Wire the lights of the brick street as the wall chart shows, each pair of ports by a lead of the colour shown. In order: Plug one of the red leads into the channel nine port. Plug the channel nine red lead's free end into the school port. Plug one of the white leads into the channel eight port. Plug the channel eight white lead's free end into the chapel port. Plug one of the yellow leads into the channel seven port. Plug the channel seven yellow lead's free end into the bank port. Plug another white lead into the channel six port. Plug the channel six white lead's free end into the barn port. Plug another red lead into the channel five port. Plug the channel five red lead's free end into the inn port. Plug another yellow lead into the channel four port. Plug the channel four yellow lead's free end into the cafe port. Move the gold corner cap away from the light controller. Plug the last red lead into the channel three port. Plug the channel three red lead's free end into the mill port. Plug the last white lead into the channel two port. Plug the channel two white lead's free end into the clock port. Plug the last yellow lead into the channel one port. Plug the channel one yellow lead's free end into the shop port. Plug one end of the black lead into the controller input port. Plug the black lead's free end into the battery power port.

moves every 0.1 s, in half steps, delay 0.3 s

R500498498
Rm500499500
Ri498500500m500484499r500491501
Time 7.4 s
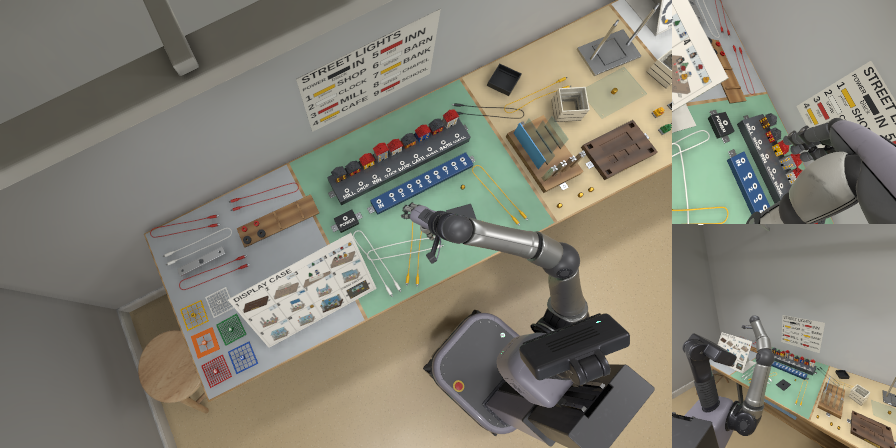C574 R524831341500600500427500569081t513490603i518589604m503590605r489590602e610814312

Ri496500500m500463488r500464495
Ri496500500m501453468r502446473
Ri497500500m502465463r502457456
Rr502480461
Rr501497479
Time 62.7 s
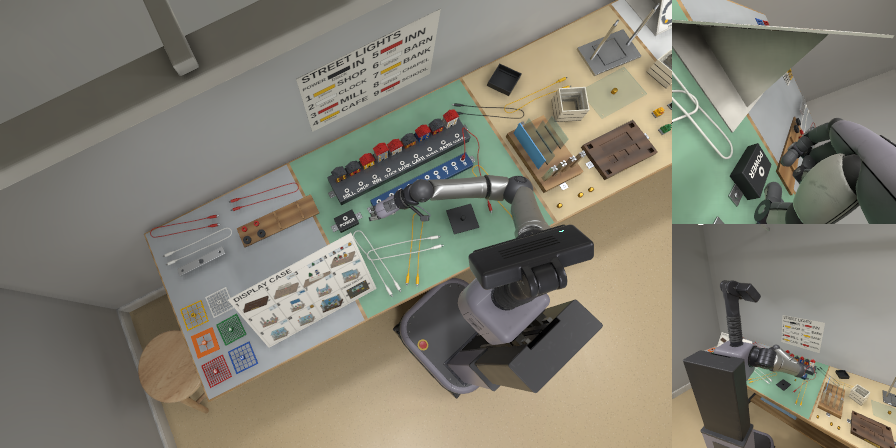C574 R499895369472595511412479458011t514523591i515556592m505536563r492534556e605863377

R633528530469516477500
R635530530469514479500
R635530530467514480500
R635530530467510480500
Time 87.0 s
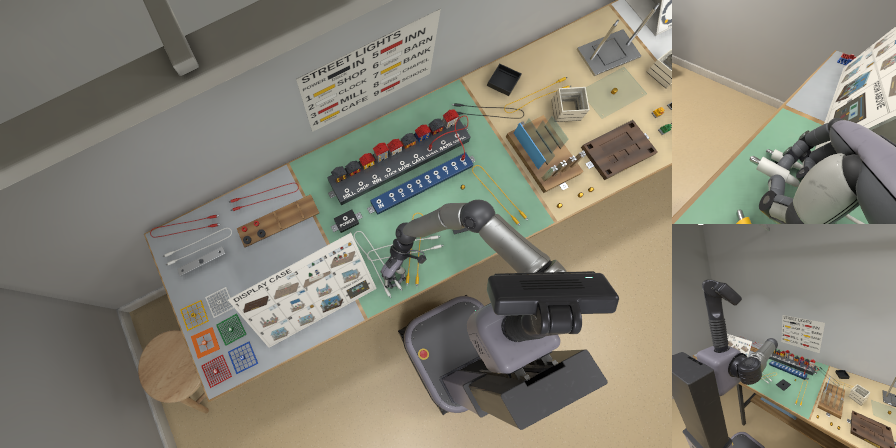C574 R511916313529581449413500451001t515529590i517547591m506537555r491534550e564825345

hold
hold
hold
hold
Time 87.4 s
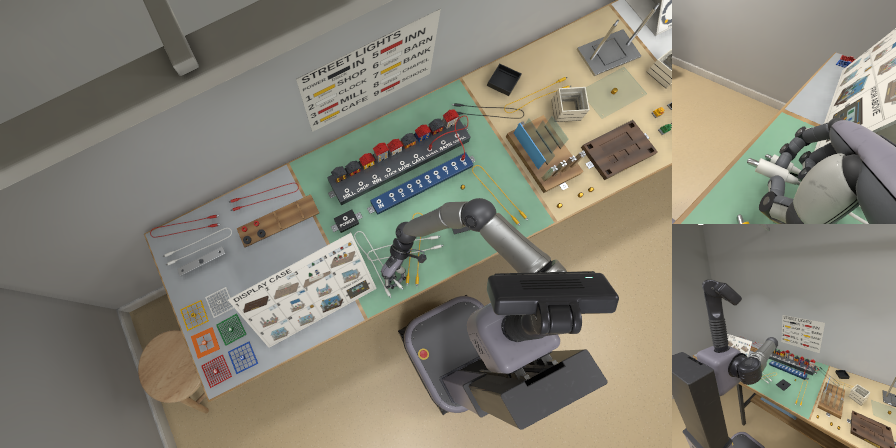C574 R511914313529581449413500451001t515529590i518547591m506538553r491536548e564823346

R502500500
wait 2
Rt503509495r500501499
R500492498
R500480498498504500500
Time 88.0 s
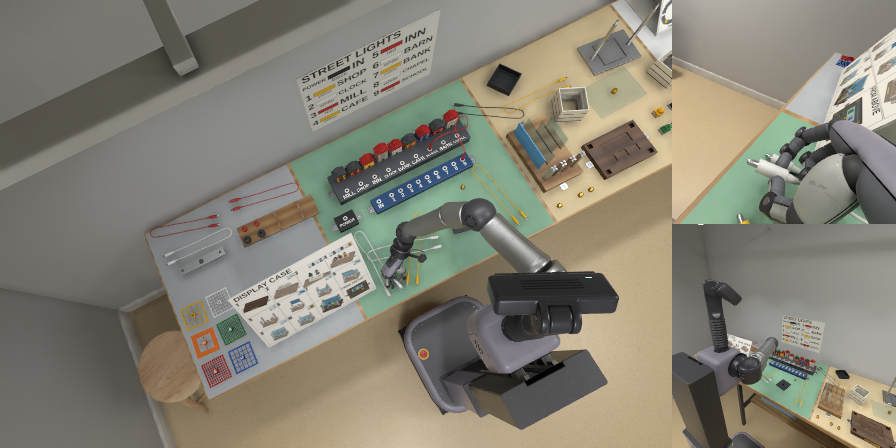C574 R511915313529581449413500451001t515529590i518547591m506538552r491536547e564823346

R500452498498508500500
R502420498498516500500e522426509
R502386496498518498500
R504360492498520498500t502510495i499490494
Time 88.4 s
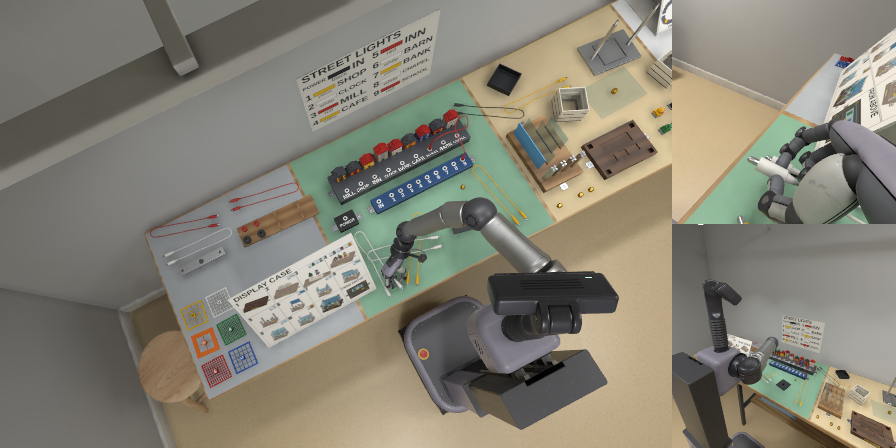C574 R511913313528581448412500452001t516529590i518547591m506538552r491536547e565823346

R507344488496516498500t502513494i500488493
R509336482496512500500t503515492i500486491
R511332478498508500500t503517490i499485489
R511332474t504518489i503484489e556374451
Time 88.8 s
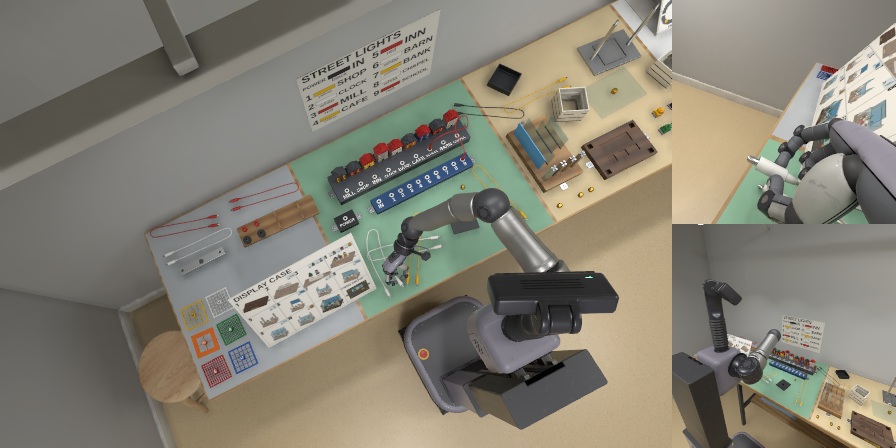C574 R511894313523580445408500461001t516528590i520547591m506538552r491536547e569808347

R511332472498504500500t502520487i504483487e557382439
R511332470498504500500
R511332468498506498500
R509334470500508498500
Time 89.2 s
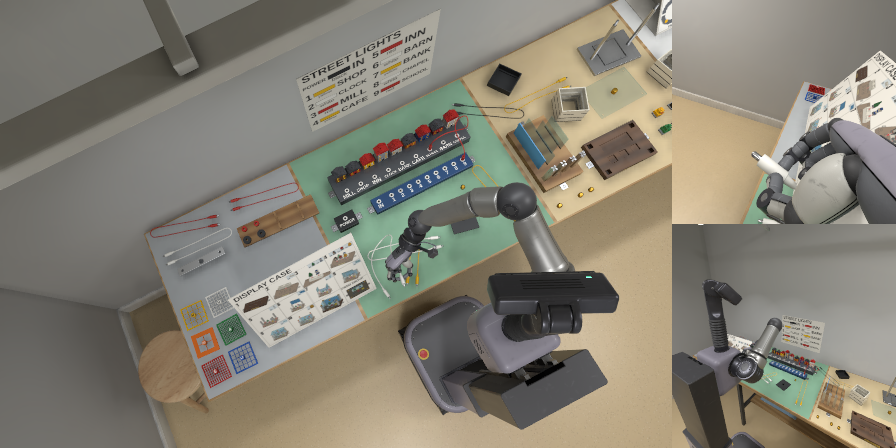C574 R513870310520580443406500466001t517529590i516547591m506538552r491536547e579786343

R509334472500510500500
R507334478500514500500
R512340491498516500500e575454445
R526348507498520500500e585472472
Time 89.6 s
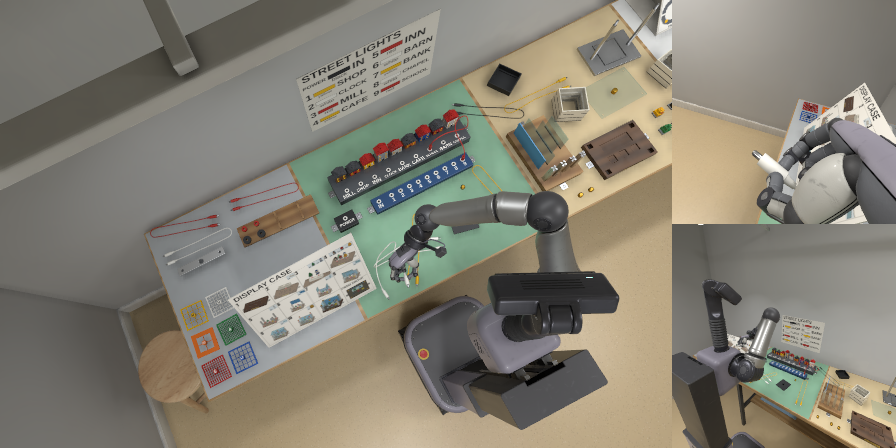C574 R515839305518579442405500470000t518530589i516547591m506538552r491536547e589769331

R551368532498522500500e608492503
R583390560500524500500e631514528
R614410585500526500500e652538545
R637426602500528500500e664564552
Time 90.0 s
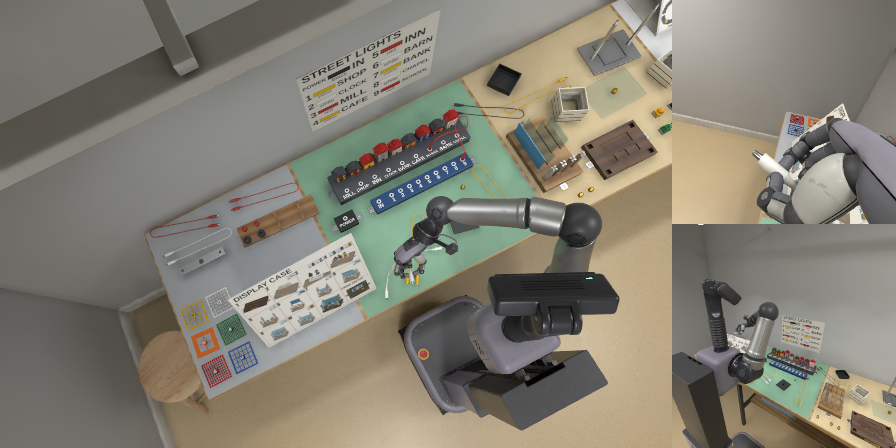C574 R517813304512579440402500480000t518530589i516547591m506538552r491536547e602761321

R649438613500532498500e664588552
R653444617500534498500e652606547
R653446621500538498500e630614540
R651446621500542498500e607616533
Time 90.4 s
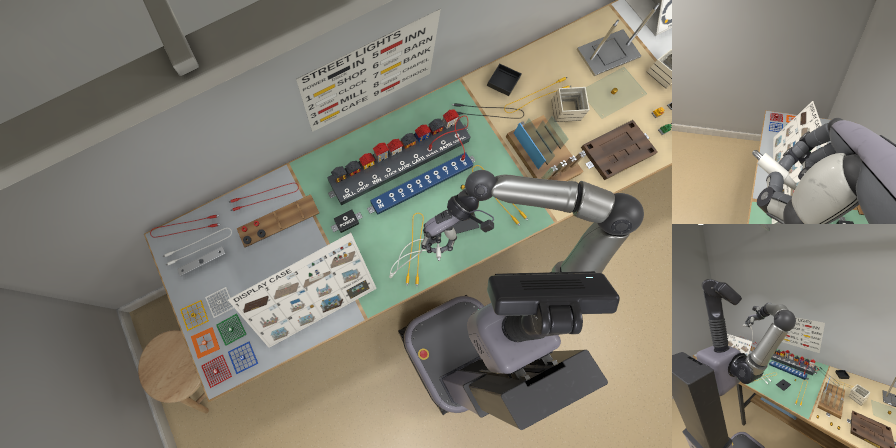C574 R536798318503579439400499495000t518530589i516547591m506538552r491536547e625765327

R650446623500542498500e581608526
R650446623500542498500e560582511
R645448617500536498500e538552502
R635452606500530498500t501519488
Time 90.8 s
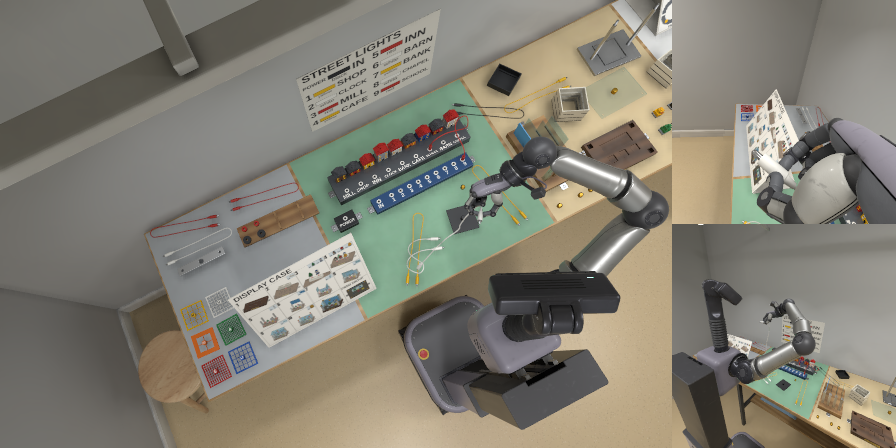C574 R560788338489579440401499516000t518530589i516547591m506538552r491536547e648783335

R612460585500520498500
R583470562500514498500
R550482538
R523490519
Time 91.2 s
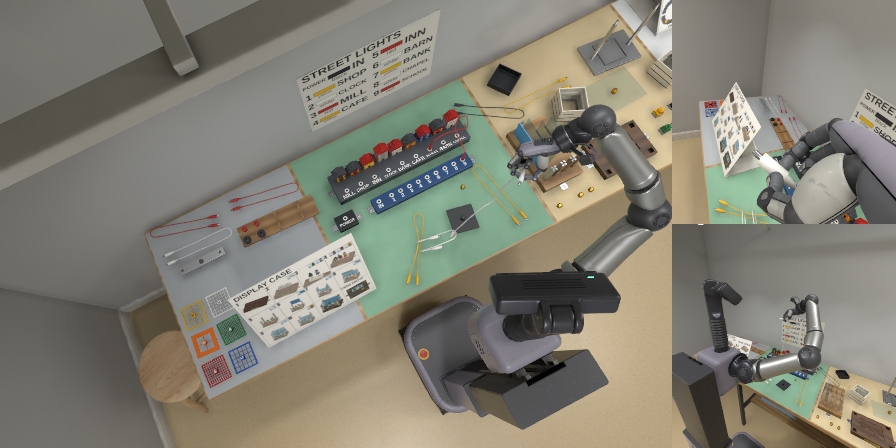C574 R583780357477579443407499537000t518530589i516547591m506538552r491536547e657794336

Rt500517490i504483488
Rt500513493i503487491
Rt499508496i502491494m500500499r500500499
R498500498i502492495
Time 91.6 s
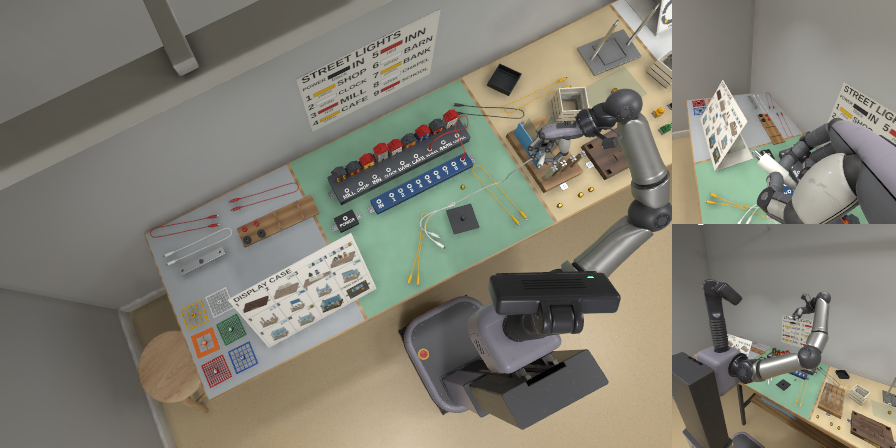C574 R592777364475579444409500541000t518530589i516547591m506538552r491536547e657794336

Rt499508496
Ri501491495m500500501r500500501
hold
hold
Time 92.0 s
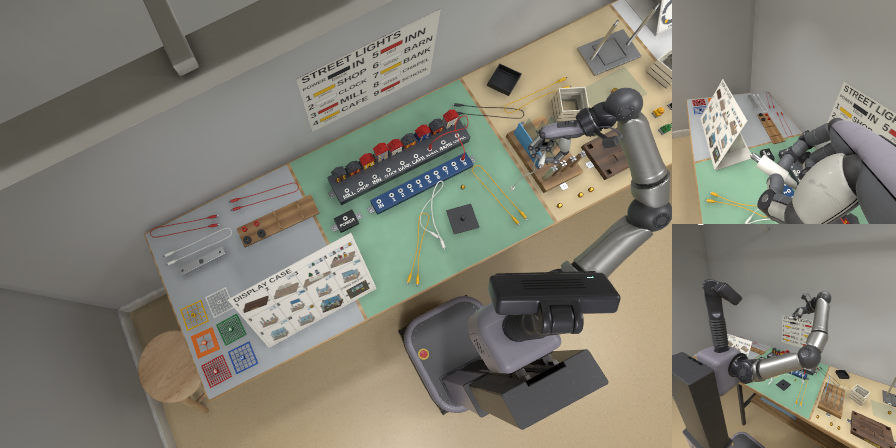C574 R592777364475579444409500541001t516529590i517547591m506538552r491536546e656793336

hold
hold
hold
hold
